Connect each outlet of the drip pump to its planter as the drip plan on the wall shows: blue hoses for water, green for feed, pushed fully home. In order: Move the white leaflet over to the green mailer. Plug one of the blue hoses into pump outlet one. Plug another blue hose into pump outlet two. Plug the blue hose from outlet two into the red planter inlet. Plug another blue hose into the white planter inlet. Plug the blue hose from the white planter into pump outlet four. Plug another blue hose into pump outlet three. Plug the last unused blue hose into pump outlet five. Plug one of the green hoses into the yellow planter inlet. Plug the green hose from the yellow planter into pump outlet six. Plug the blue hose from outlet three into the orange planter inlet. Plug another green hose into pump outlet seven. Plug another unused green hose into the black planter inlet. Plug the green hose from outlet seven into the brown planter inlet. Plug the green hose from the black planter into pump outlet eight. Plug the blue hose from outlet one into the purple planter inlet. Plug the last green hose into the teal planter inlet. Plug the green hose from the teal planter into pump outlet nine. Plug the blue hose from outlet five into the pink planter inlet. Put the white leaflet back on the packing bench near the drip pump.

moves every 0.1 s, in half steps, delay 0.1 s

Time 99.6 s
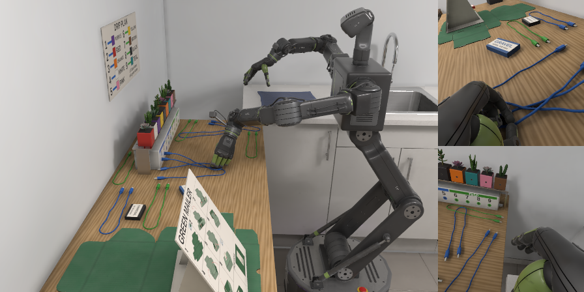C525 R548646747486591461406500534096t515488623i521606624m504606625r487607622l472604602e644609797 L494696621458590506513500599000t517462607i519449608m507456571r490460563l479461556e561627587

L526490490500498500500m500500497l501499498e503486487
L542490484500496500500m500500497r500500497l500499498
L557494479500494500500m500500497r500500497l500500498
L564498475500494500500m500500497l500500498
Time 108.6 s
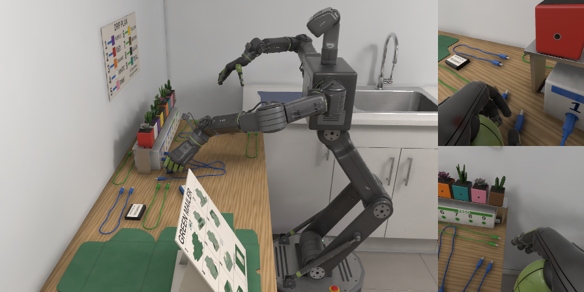C525 R516646749486591461406500534096t515488623i521606624m504606625r487607622l472604602e613609800 L456690605466590526559499580009t518470606i518436607m506456574r490460566l479461560e542622563

L515490503500450500500
L515490503500448500500
L517490502500448500500
L515492503500454500500
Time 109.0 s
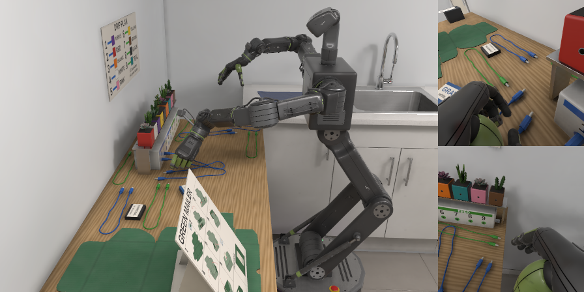C525 R516646749486591461406500534096t515488623i521606624m504606625r487607622l472604602e613609800 L459688605458590511525499597009t518470606i518436607m506456574r490460566l479461560e536622571

L511494502500472498500
L504496501500490498500
L501498498500498500500
hold
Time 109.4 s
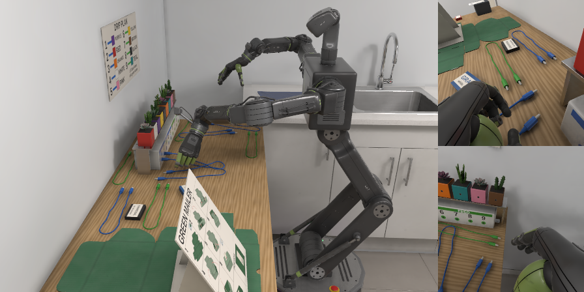C525 R516646749486591461406500534096t515488623i521606624m504606625r487607622l472604602e613609800 L460687605458590506512499599009t518470606i518436607m506456574r490460566l479461560e534623575

L500502498t499502500i499499500
L483512498500502500500e491500514
L467522497500504500500
L463524498500504500500i500499500
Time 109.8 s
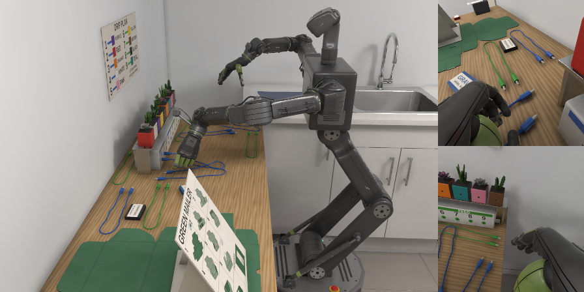C525 R516646749486591461406500534096t515488623i521606624m504606625r487607622l472604602e613609800 L456690605458590506513499599012t517472606i517435607m506456574r490460566l479461560e533623577

L471526499500504500500
L485522497
L497518497
L501518498
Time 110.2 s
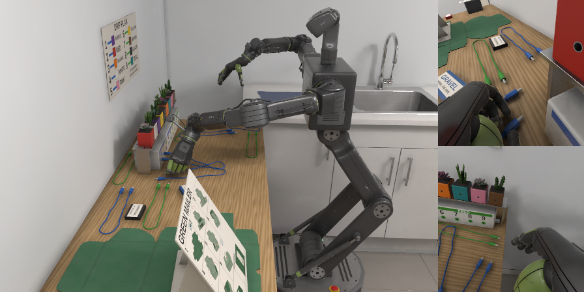C525 R516646749486591461406500534096t515488623i521606624m504606625r487607622l472604602e613609800 L452695605458591507515499599012t517472606i518434607m506456574r490460566l479461560e532627581

L502518500
L502510500
hold
Lt500500501
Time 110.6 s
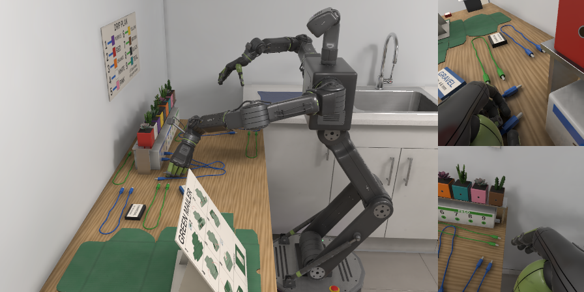C525 R516646750486591461406500534096t515488623i521606624m504606625r487607622l472604602e613609800 L452697605458590507515500599012t517472605i518434607m506456574r490460566l479461560e532628581

hold
Lt500496501i500504501
hold
Lt500496501i500504501
Li501505500
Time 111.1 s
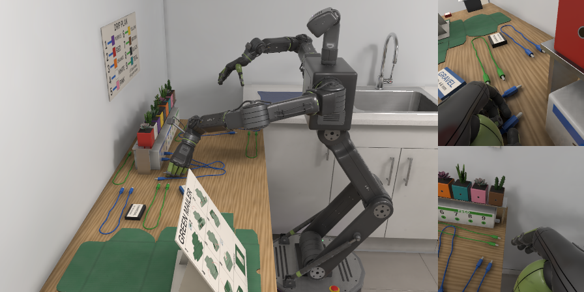C525 R516646750486591461406500534096t515488623i521606624m504606625r487607622l472604602e613608800 L452697605457590507515500599007t518469606i518437608m506456574r490460566l479461560e532628581

Lt500498500i501505500
Lt500498500i501505500
Lt500501500i500501500
Lt500497498i500504498m500500498r500500498l500500498
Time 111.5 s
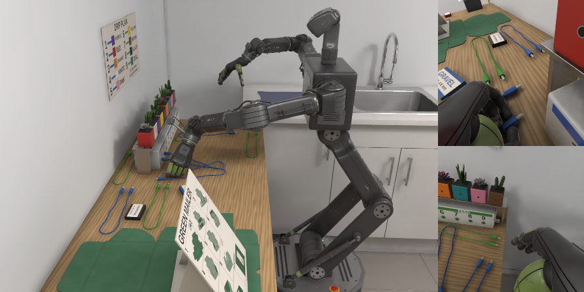C525 R516646750486591461406500534096t515488623i521606624m504606625r487607622l472604602e613608800 L452697605458590507515500599004t518468606i519441608m506456574r490460566l479461560e532628581

Lt501492496i501507495m500500497r500500497l501500497
Lt501491496i501508496m500500497r500500497
Lt501491496i502509496m500500497r500500497l501499497
L504492499t501491497m500500497r500500497
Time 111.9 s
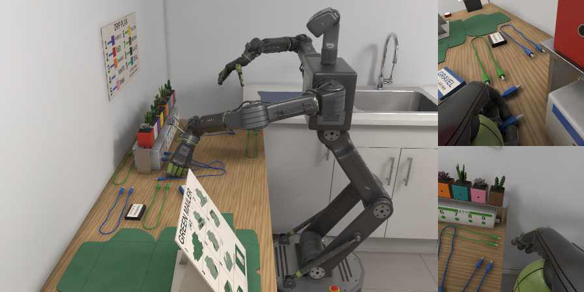C525 R516646749486591461406500534096t515488623i521606624m504606625r487607622l472604602e613609800 L452697605458590507515500599001t518465604i519442606m506456571r490460563l479461556e532628581

L504480499m500500497r500500497l500500498
L506466499500502500500t501493498i500508497m500500497r500500497l500500498
L514458499500504500500t501496499i499505498m500500497l500500498
Re500498500 L533440501500510502500t501497499i500504498m500500497r500499497l500499498e516462463
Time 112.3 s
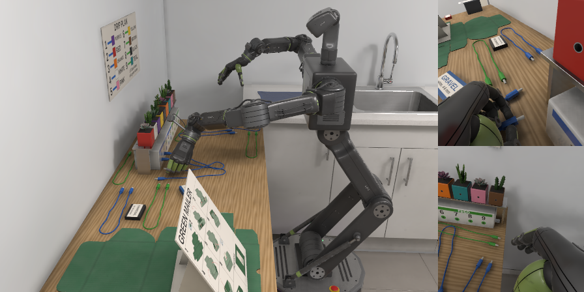C525 R516646749486591461406500534096t515488623i521606624m504606625r487607622l472604602e613609800 L453691605458590507517500599001t517465606i518442608m506456567r490460559l479460553e533625578

L550424505502516500500m500500497l500499498e526450451
L545412510510518498500m500500497e531450450
L527408512517518494500t501495498i501506497m500499498r499499499l500499499
L499416515523512493500t501494497i501507496
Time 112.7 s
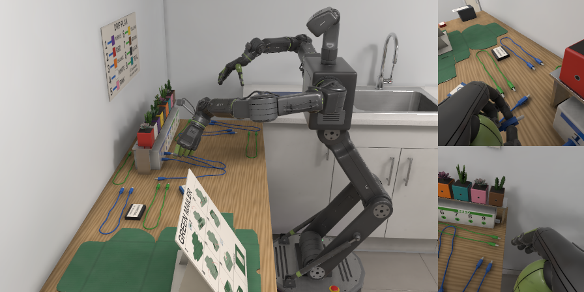C525 R517646749486591461406500534096t515488623i521606624m504606625r487607622l472604602e613609800 L461674608461590518529493596002t517466606i519442608m506456563r490459557l478459552e539615568

L475424516525506492500t501493497i501508496r500499499
L456458514517496494500t501494497i501507497r500499499
L449488510508488498500t501495498i501505498
L468500503502490500500t502496498i501504498m500500499r500499499
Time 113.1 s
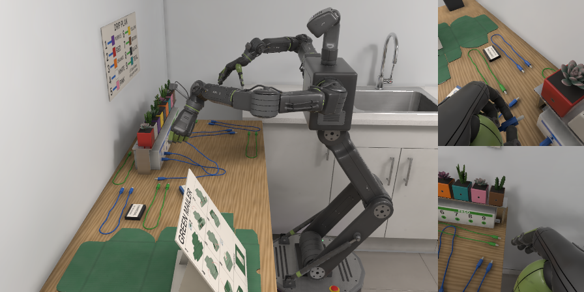C525 R516646749486591461406500534096t515488623i521606624m504606625r487607622l472604602e613609800 L453664611464589529526480594002t517466606i518443608m506455563r490458556l478459551e537613572

L492498500t501495498i501505497
L503496497500498502500t501496498
Li501504498
hold
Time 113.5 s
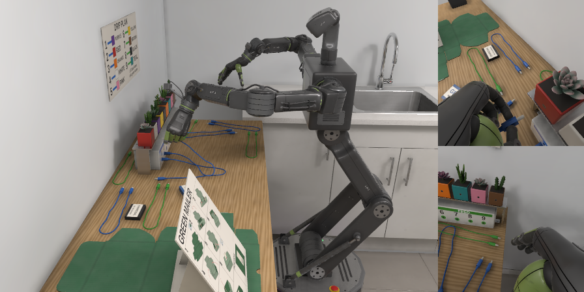C525 R516646749486591461406500534096t515488623i521606624m504606625r487607622l472604602e613609800 L452664611463588528524480595002t518466606i519442608m506455562r490457556l478459551e536613574

Lt501497499
hold
hold
hold
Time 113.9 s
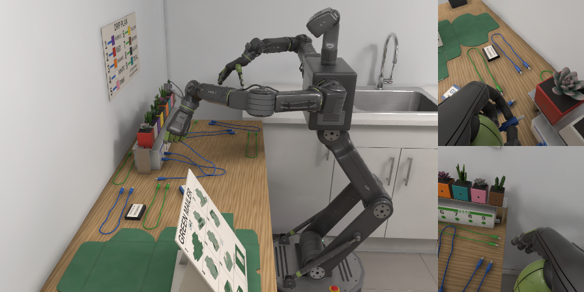C525 R516646749486591461406500534096t515488623i521606624m504606625r487607622l472604602e613609800 L452664611463588528524480595002t518466606i519442608m506455562r490457556l478459551e536613574

L500498498
L486498501499496496500
L473498506500492492500e478494546
L467498510500490492500
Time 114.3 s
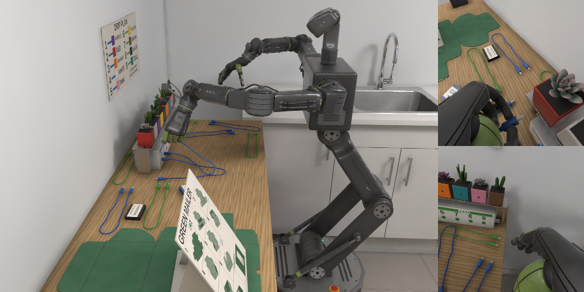C525 R516646749486591461406500534096t515488623i521606624m504606625r487607622l472604602e613609800 L448664612465590527521479596002t518466606i519442608m506455562r490457556l478459551e533613579

L467496508499490494500
L479498505499494496500
L490496500
L496490499
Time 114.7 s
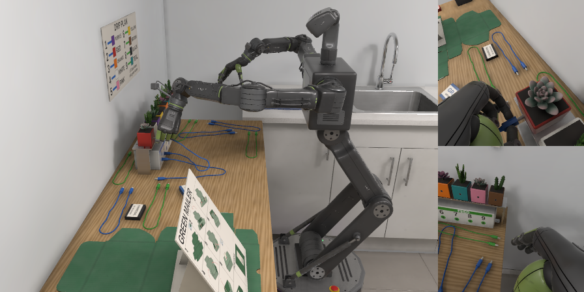C525 R516646750486591461406500534096t515488623i521606624m504606625r487607622l472604602e613609800 L443664613467591525516479597002t518466606i519442608m506455562r490457556l478459551e530613587

L500488500
L500498498t501495498i500505498
L497508497
L498504499500498500500
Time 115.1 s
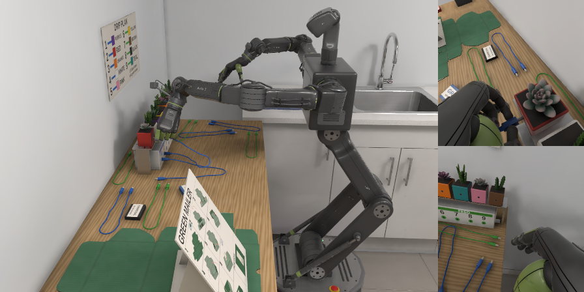C525 R516646749486591461406500534096t515488623i521606624m504606625r487607622l472604602e613609800 L442664613467591525516479597002t517466606i518443608m506455562r490457556l478459551e530613588

L498496500
L498494500t502494497i501506497
Lt502493497i501507496m500500501
Lt502492497i502508496
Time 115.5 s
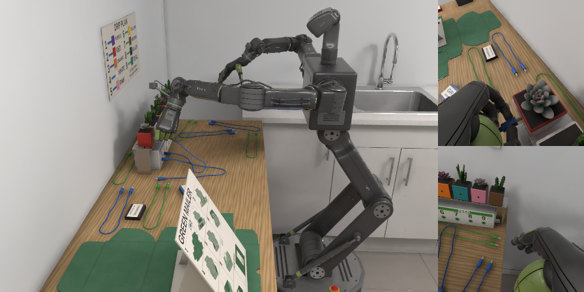C525 R516646749486591461406500534096t515488623i521606624m504606625r487607622l472604602e613609800 L442664613466591525515479597002t518466606i518443608m506455562r490457556l478459551e529613589

Lt502491496i502509495
Lt502490496i502510495
Lt502490495i502511494
hold
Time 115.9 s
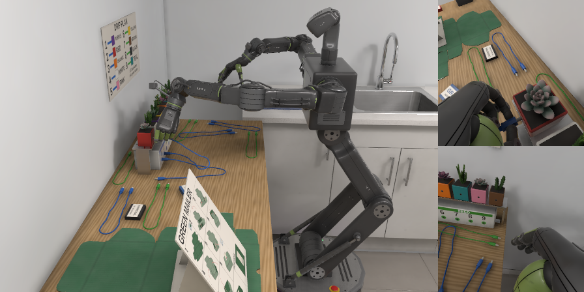C525 R516646749486591461406500534096t515488623i521606624m504606625r487607622l472604602e613609800 L442664613466591524514479597001t518464606i519442608m506455563r490457556l478459551e529613589

Lt502489495i501513493
L497496503500490500500t503483490i502519486r500500501
L492494508500480502500t504478486i501523481
L489494513500480502500r499500500
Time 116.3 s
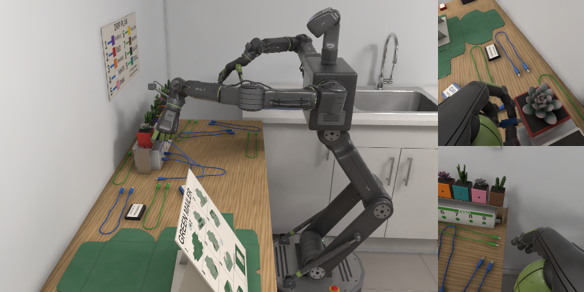C525 R516646749486591461406500534096t515488623i521606624m504606625r487607622l472604602e613609800 L441664613465591522507479598000t515464606i520443608m506455563r490457557l478459551e528614592

L490496509500486500500t507477485i504522483
L489496505500492500500i505522484
L486496503t506478486
L484494504
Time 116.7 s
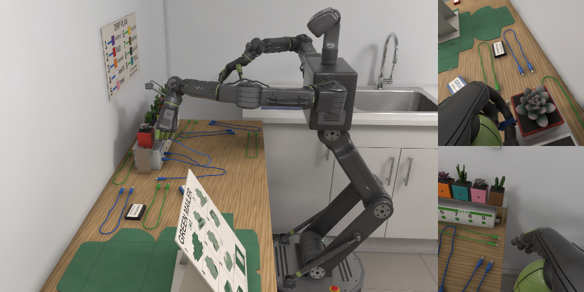C525 R517646749486591461406500534096t515488623i521606624m504606625r487607622l472604602e613608800 L440664614464591519499479598000t515463605i518443608m506455563r489457556l478459551e527615598

L483494506
L485494508
hold
L490492509
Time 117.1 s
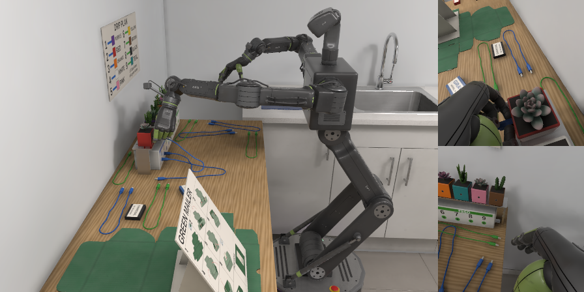C525 R517646749486591461406500534096t515488623i521606624m504606625r487607622l472604602e613608800 L439664614464591519499479598000t515463605i518443608m506455563r489457556l478459551e527615600

L490490509
L495492503500506502500
L503494497500512502500t505481488i504520486
L505496497500510502500t502492495i502510495
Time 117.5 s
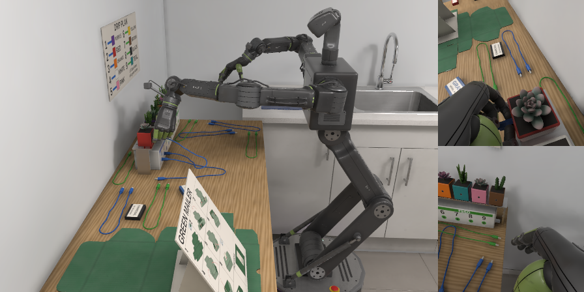C525 R516646749486591461406500534096t515488623i521606624m504606625r487607622l472604602e613608800 L439664614464591520503479598000t515463606i519443608m506455563r489457556l478459551e527615597

Lt499500500i499500500
Lt499503500i499497500
L504496501t499504502i499496500
Lt501507501i499494499m500501504r500501502l500501501
